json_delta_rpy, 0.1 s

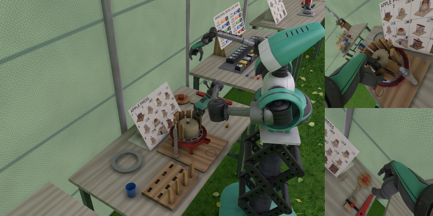R 490 -535 393, 0 0 -100, 99 -14 0, 27, tips 16 18 124, 15 77 125, 6 43 74, -10 40 66, -21 39 59. L 410 -137 202, 0 -1 -100, -79 -61 0, 9, tips 15 -33 124, 24 -57 125, 6 -57 125, -10 -43 56, -22 -42 51. Base. Camera 257 1374 1309, 21 -80 -57, -97 -22 -4

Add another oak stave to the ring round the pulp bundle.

{"right": {"grip": 0.28}, "left": {"position": {"x": 0.0, "y": -0.1, "z": -2.8}, "grip": 0.00}}
